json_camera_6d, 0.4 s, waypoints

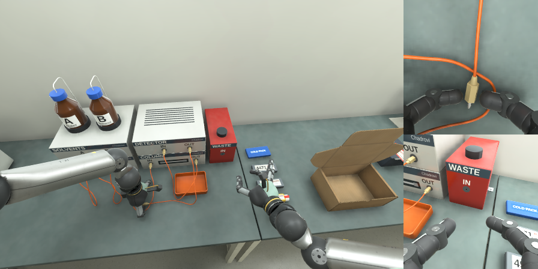R 167 154 710, -30 -37 88, 91 -38 15, 36, tips 0 -28 145, 23 103 129, 0 26 146, -23 102 130. L -245 296 806, 0 66 75, 16 74 -65, 17, tips 0 19 129, 23 -100 131, 0 -16 130, -23 -103 129. Base. Camera 799, 0 -66 -75
{"right": {"position": [0.167, 0.154, 0.710], "rotation": [-0.278, -0.847, -0.454, 0.913, -0.379, 0.148], "gripper": 0.036, "thumb": [0.000, -0.028, 0.145], "index": [0.023, 0.103, 0.129], "middle": [0.000, 0.026, 0.146], "ring": [-0.023, 0.102, 0.130]}, "left": {"position": [-0.245, 0.296, 0.806], "rotation": [0.988, -0.118, 0.102, 0.156, 0.740, -0.654], "gripper": 0.017, "thumb": [0.000, 0.019, 0.129], "index": [0.023, -0.100, 0.131], "middle": [0.000, -0.016, 0.130], "ring": [-0.023, -0.103, 0.129]}, "base": [0.000, 0.000, 0.000]}

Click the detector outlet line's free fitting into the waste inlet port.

{"right": {"position": [0.167, 0.154, 0.711], "rotation": [-0.278, -0.847, -0.454, 0.913, -0.379, 0.148], "gripper": 0.036, "thumb": [0.000, -0.028, 0.145], "index": [0.023, 0.103, 0.129], "middle": [0.000, 0.026, 0.146], "ring": [-0.023, 0.102, 0.130]}, "left": {"position": [-0.245, 0.296, 0.806], "rotation": [0.988, -0.118, 0.102, 0.156, 0.739, -0.655], "gripper": 0.007, "thumb": [0.000, 0.014, 0.129], "index": [0.023, -0.103, 0.129], "middle": [0.000, -0.011, 0.130], "ring": [-0.023, -0.103, 0.129]}, "base": [0.000, 0.001, 0.000]}
